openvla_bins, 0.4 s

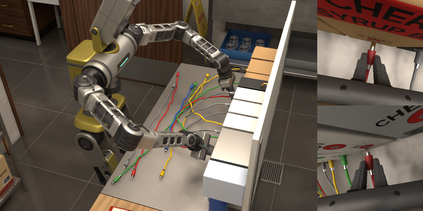R 236 201 1740, 62 33 71, -26 94 -21, 14. L 377 -47 2021, 37 80 47, -35 59 -73, 14. Base. Camera 1297, -4 -79 -62

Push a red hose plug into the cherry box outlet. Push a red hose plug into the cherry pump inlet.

128 128 128 128 128 128 0 128 128 128 128 128 128 0 128 128 128
